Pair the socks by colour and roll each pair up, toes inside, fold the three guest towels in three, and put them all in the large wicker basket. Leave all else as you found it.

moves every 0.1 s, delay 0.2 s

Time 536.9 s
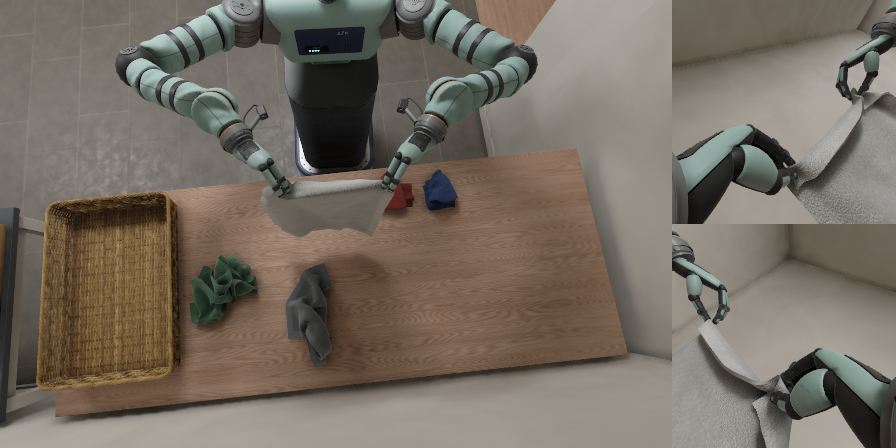C578 R473672307547564439539423449001t514537602i518550605m503550605e385685385 L526672310459563435534577554000t513464603i518451605m503453604e606694391

hold
hold
hold
hold
hold
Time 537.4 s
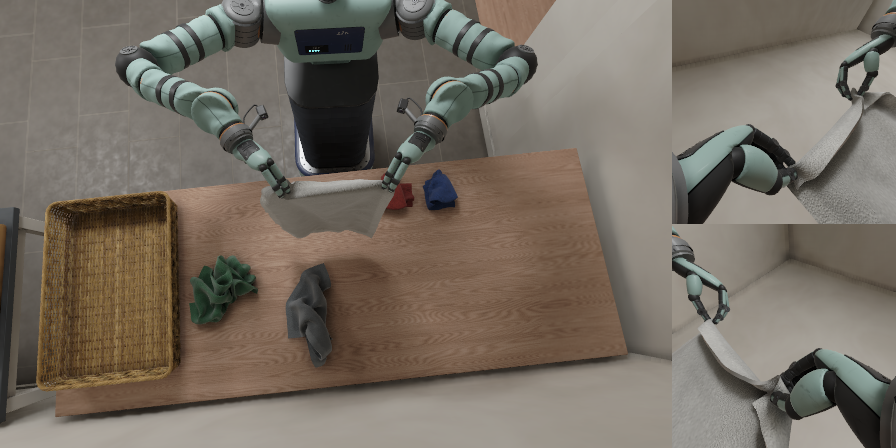C578 R473672307547564439539423449001t514537602i518550605m503550605e385685385 L526672310459563435534577553000t513464603i518451605m503453604e606694391

hold
hold
hold
hold
hold
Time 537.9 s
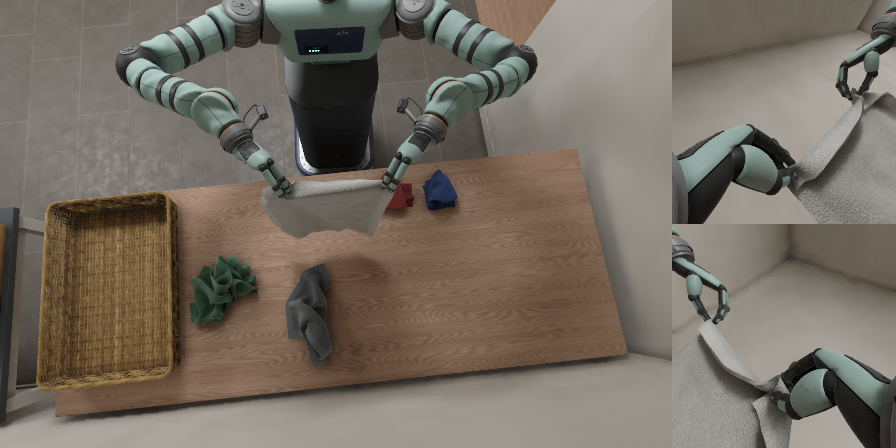C578 R473672307547564439539423449001t514537602i518550605m503550605e385685385 L526672310459563435534577554000t513464603i518451605m503453604e606694391

hold
hold
hold
hold
hold
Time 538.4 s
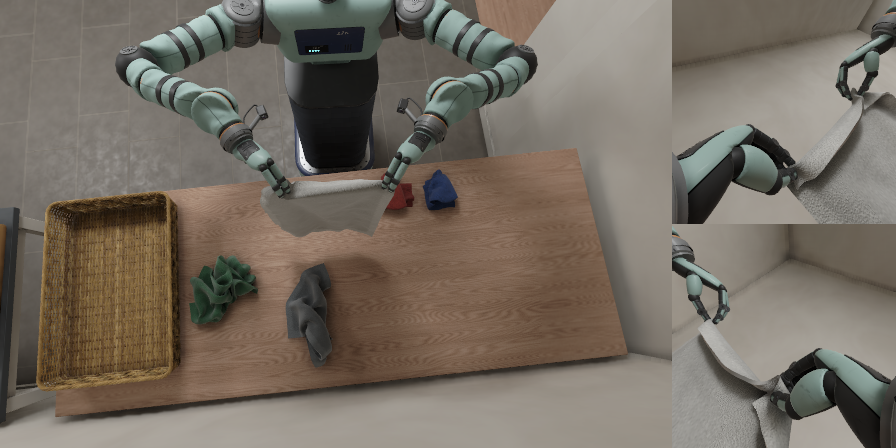C578 R473672307547564439539423449001t514537602i518550605m503550605e385685385 L526672310459563435534577554000t513464603i518451605m503453604e606694391

hold
hold
B501502500
B505508501
B510518502
B515528503
